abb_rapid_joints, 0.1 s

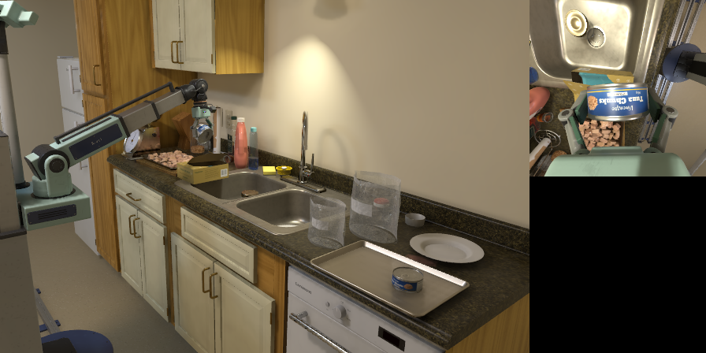R joints -2 111 137 128 -8 -110 80, 733 -7 1151, 2 -12 -99, -99 -16 0, 83. Torso joints 631. Base. Camera -356 -1878 1568, 59 76 -28, 79 -61 1
MoveAbsJ [-1.8,110.6,137.2,127.6,-7.6,-109.5,80.1], vmax, fine, tool0;
g_MoveTo 83.4;
Set_torso [631.1];
Set_base [0.0,0.0,0.0];

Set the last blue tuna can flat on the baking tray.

MoveAbsJ [4.7,110.0,138.9,129.4,-3.6,-109.4,83.0], vmax, fine, tool0;
g_MoveTo 73.8;
